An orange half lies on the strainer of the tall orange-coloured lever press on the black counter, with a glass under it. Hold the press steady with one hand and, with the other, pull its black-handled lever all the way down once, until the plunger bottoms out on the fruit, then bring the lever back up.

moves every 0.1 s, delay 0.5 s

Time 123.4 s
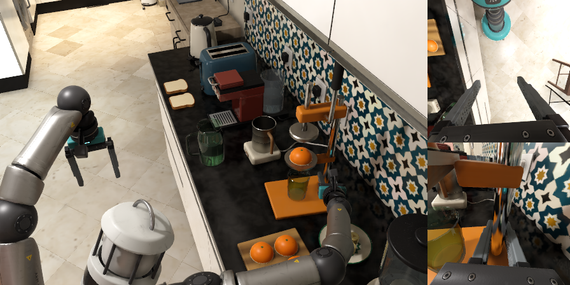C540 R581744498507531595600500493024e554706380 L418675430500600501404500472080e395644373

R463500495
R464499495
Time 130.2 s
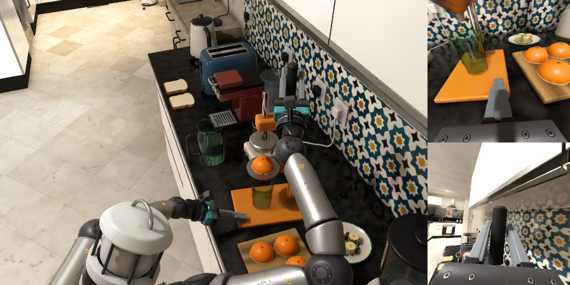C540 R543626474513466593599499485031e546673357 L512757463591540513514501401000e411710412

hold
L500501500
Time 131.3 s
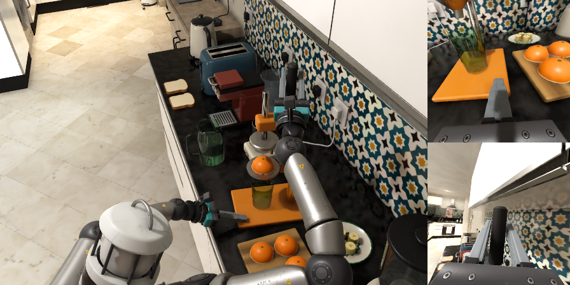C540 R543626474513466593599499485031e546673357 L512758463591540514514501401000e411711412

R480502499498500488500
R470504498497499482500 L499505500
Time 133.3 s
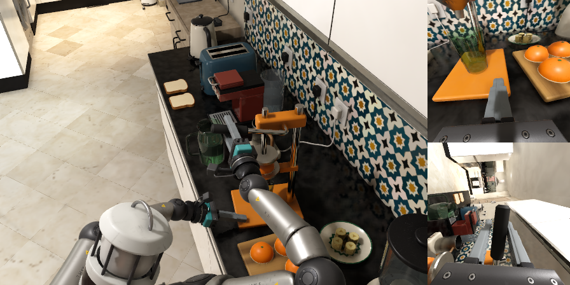C540 R498666468474493596512401496031e539666349 L512758463591539514514501401000e411712412

R501510501499500494500
R501508501499500496500
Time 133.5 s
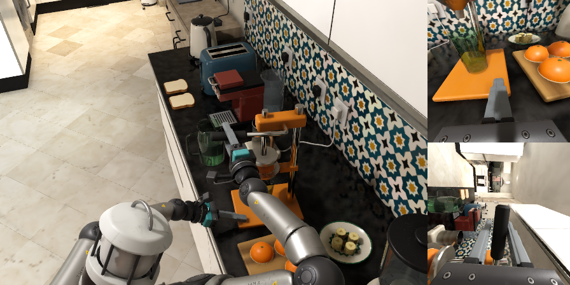C540 R498671468473497596501400497031e538665349 L512758463591539514514501401000e411712412

hold
hold
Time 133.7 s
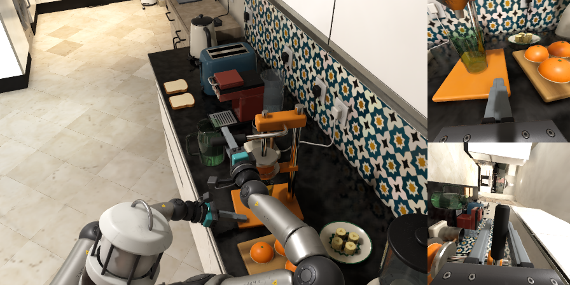C540 R498674468473500596493400498031e538665349 L512758463591539514514501401000e411712412

hold
R501507501499499498500
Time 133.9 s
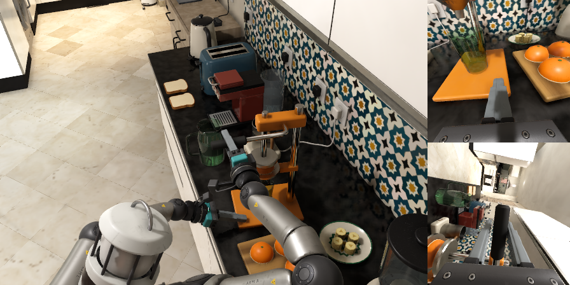C540 R498676468473501596488401498031e538665349 L512758463591539514514501401000e411712412

R501510501499499496500
R501512501499500497500
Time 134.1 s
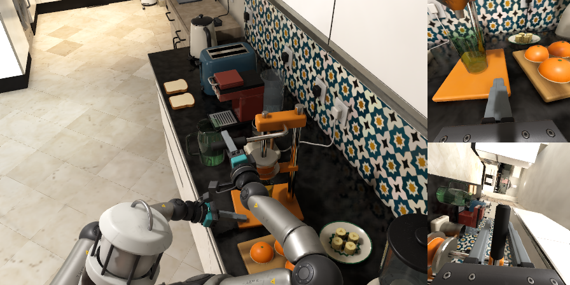C540 R498676468473502596487401499032e537664349 L512758463591539514514501401000e411712412

R501512501498500498500
R501512501
hold
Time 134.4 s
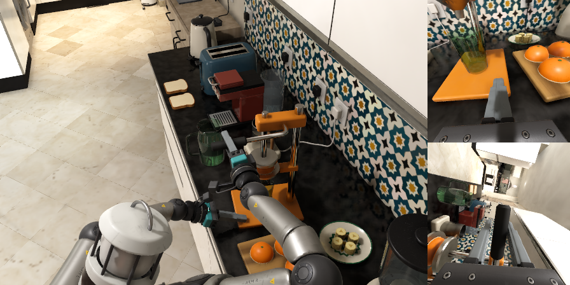C540 R498676468473502596486401499032e538664349 L512758463591539514514501401000e411712412

R501511501498499500500
hold
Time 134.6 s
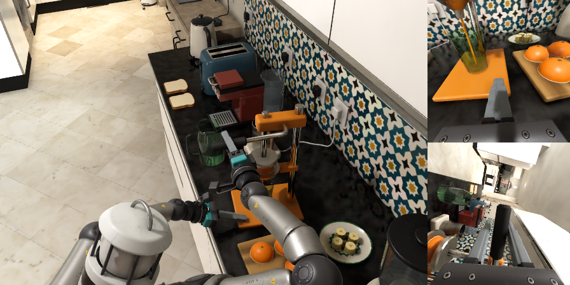C540 R498677468473502596483401498033e537664349 L512758463591539514514501401000e411712412

hold
R500503501498500506500
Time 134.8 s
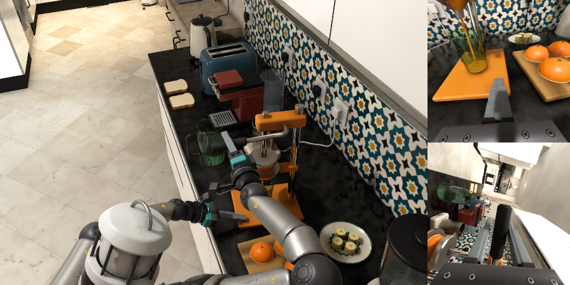C540 R498677468474503596482402498033e537664349 L512758463591539514514501401000e411712412

R499493501499500512500
R500479501502500518500
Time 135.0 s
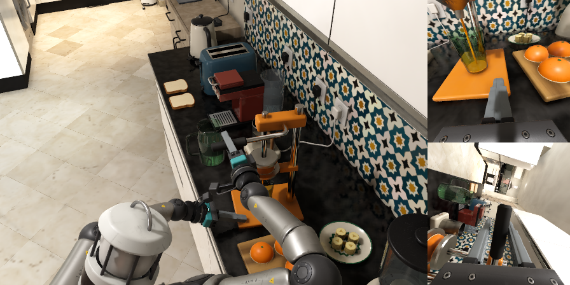C540 R498677468474503596482402498033e537664349 L512758463591539514514501401000e411712412

R502464501504501524500
R506457501504501528500
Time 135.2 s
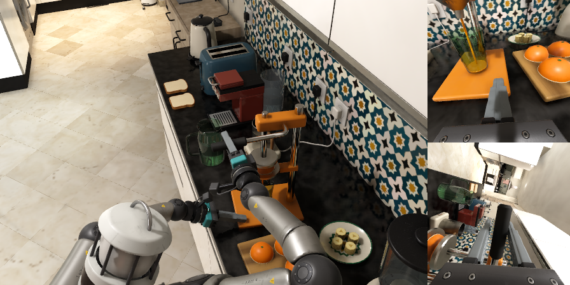C540 R498677468473503596481402497033e537664349 L512758463591539514514501401000e411712412

R509457502504501529500
R514457502505501530500
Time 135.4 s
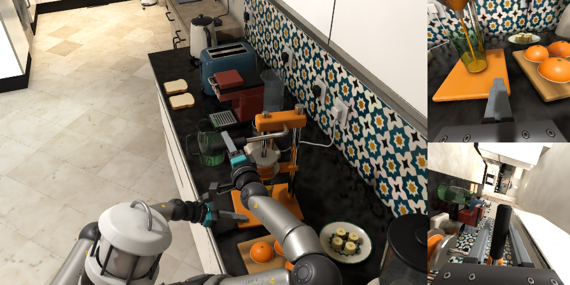C540 R498676468473502596487401499031e537664349 L512758463591539514514501401000e411712412

R519458502505501530500
R525459503505501530500
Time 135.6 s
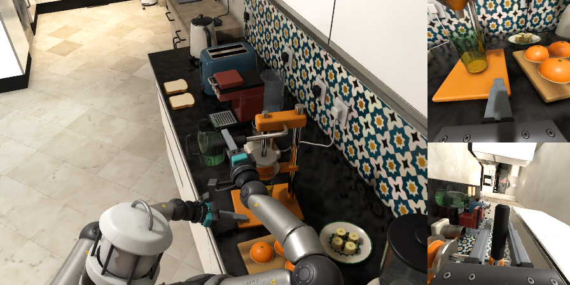C540 R498671469473497596501400497031e538665348 L512758463591539514514501401000e411712412

R529462503504501530500e507507507
R532466503504501530500e508508508
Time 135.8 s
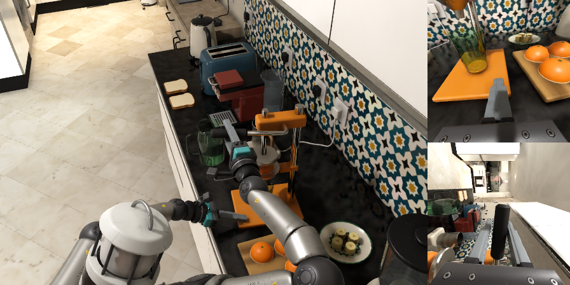C540 R499661469476490596522403495031e539666348 L512758463591539514514501401000e411712412

R536470503505501530500e507507508
R538475504505501529500
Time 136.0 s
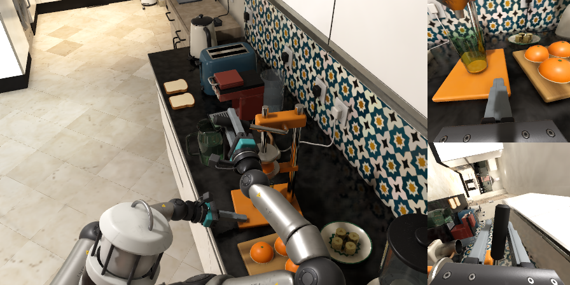C540 R503652469480482596544410493031e540667349 L512758463591539514514501401000e411712412

R539481504504500527500
R538486504503500525500
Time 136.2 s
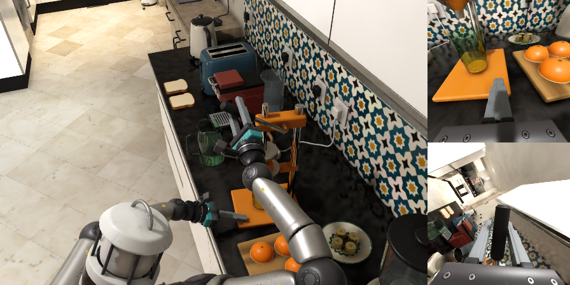C540 R508643470485476596562423490031e541668350 L512758463591539514514501401000e411712412

R536490504503500523500
R531493503503501519500
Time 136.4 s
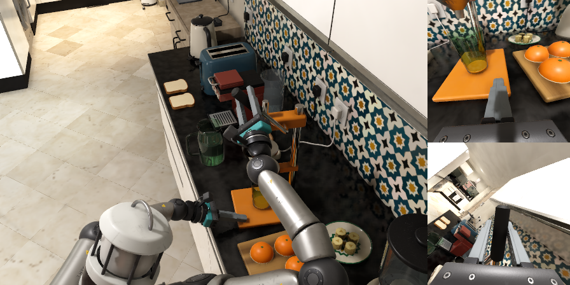C540 R515636470491471595578439488031e542669352 L512758463591539514514501401000e411712412

R526496503502501516531
R519498502502500512500
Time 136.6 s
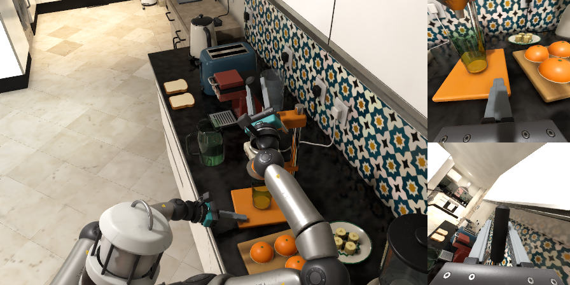C540 R523631471498467595589457487031e543671354 L512758463591539514514501401000e411712412

R512500501501500508500
R506501501
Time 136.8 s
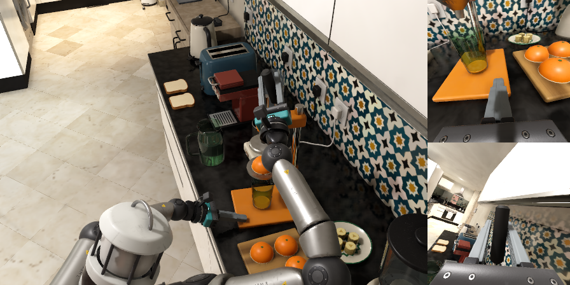C540 R531628472504466594596474487031e544672355 L512758463591539514514501401000e411712412

hold
hold
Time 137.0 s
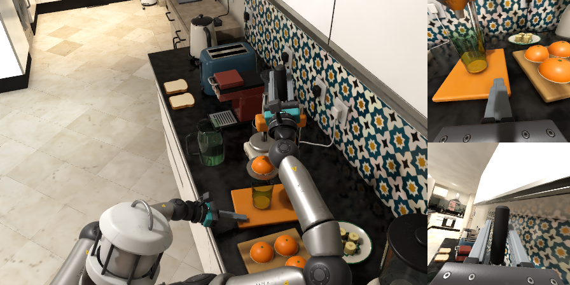C540 R538627473509466593598488486031e545672356 L512758463591539514514501401000e411712412

hold
hold
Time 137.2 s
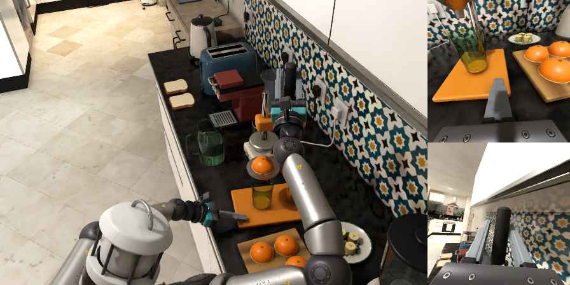C540 R541626474511465593599496486045e545673357 L512758463591539514514501401000e411712412

hold
R501500501
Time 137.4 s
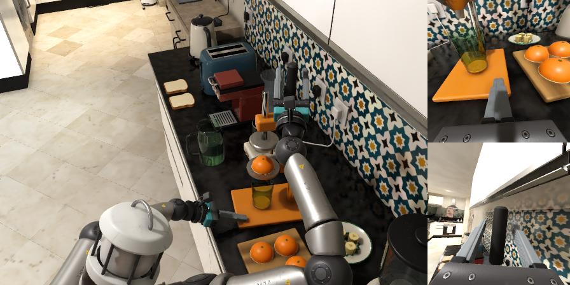C540 R542626473512466593599498486062e545673357 L512758463591539514514501401000e411712412

R501501498 L499504499
R498505487 L496496499
R495510475 L492487499
R494517465 L487478498
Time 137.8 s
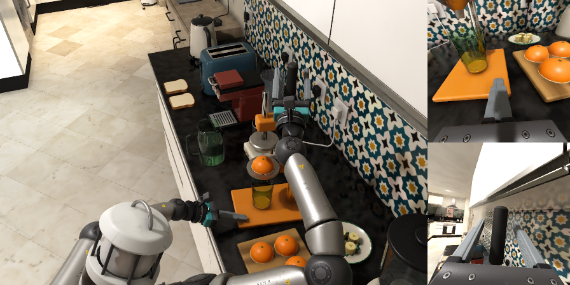C540 R542626474512466593599498486062e545673357 L512758463591539514514501401000e411712412

R494526461498499499500e496521459 L483477497500500500540
R498541467495498499500 L478479498500500500540
R502554474492497500500 L474480497500501500540
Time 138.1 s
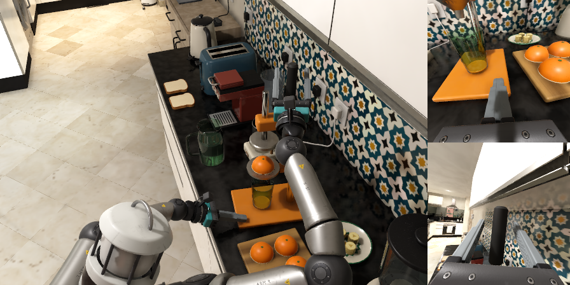C540 R542627473512466593599498486062e545674354 L512758463591539513514501401000e410711412

R506560482491497501500 L472480497500501500540
R510562487490498502488 L472480497500500500500
